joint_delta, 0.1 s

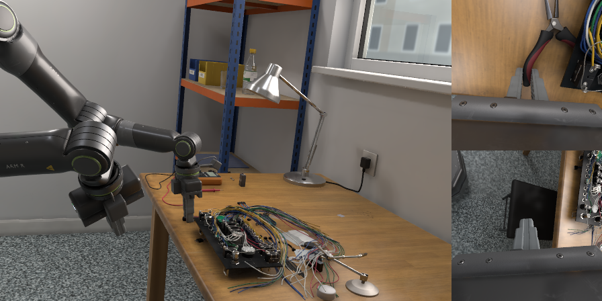R joints 52 -14 51 30 -95 55, 590 111 149, -14 55 -82, 51 76 42, 0. L joints 17 42 65 37 -82 35, 491 559 13, 7 8 -99, 74 -68 0, 13. Torso joints 741. Camera 1090 -544 488, -41 89 -21, 90 43 10

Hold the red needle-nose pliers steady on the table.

R501500498500501500500 L501500496501503498487
